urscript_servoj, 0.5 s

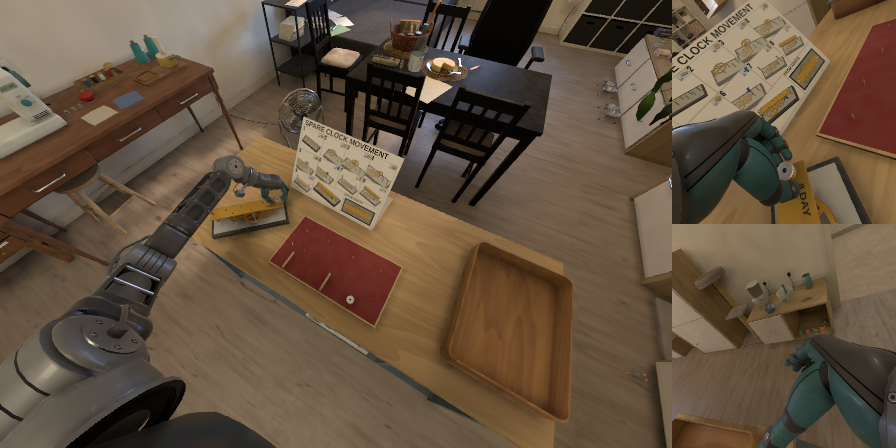R joints -56 10 68 144 54 -58 86, 254 -553 293, 78 25 -57, 9 -95 -29, 96, tips 15 -12 123, 21 106 124, 4 106 125, -13 107 122. L joints 7 48 6 74 74 -66 -50, 513 541 90, -1 0 -100, -87 49 1, 28, tips 16 -25 124, 24 -68 125, 6 -69 126, -10 -43 56. Torso joints 417. Base. Head 36 59. Camera 215 40 786, 42 31 -85, 59 -81 0
servoj([-0.9749, 0.1832, 1.1932, 2.5102, 0.9501, -1.0115, 1.5072]) # right
rq_move(0) # right
set_thumb([0.015, -0.012, 0.123]) # right
set_index([0.021, 0.106, 0.124]) # right
set_middle([0.004, 0.106, 0.125]) # right
set_ring([-0.013, 0.107, 0.122]) # right
servoj([0.1289, 0.8382, 0.0986, 1.2979, 1.2874, -1.1495, -0.8746]) # left
rq_move(180) # left
set_thumb([0.016, -0.025, 0.124]) # left
set_index([0.024, -0.068, 0.125]) # left
set_middle([0.006, -0.069, 0.126]) # left
set_ring([-0.010, -0.043, 0.056]) # left
set_torso([0.417])
set_base([0.000, 0.000, 0.0000])
set_head([0.6289, 1.0241])

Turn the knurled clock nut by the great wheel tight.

servoj([-0.9738, 0.1843, 1.1925, 2.5107, 0.9483, -1.0124, 1.5092]) # right
servoj([-0.0119, 0.6807, 0.1722, 1.6275, 0.4554, -1.1107, 0.3854]) # left
rq_move(168) # left
set_thumb([0.015, -0.023, 0.124]) # left
set_index([0.024, -0.071, 0.126]) # left
set_middle([0.006, -0.071, 0.126]) # left
set_ring([-0.010, -0.041, 0.065]) # left
set_base([0.000, 0.000, 0.0002])
set_head([0.6276, 1.0241])
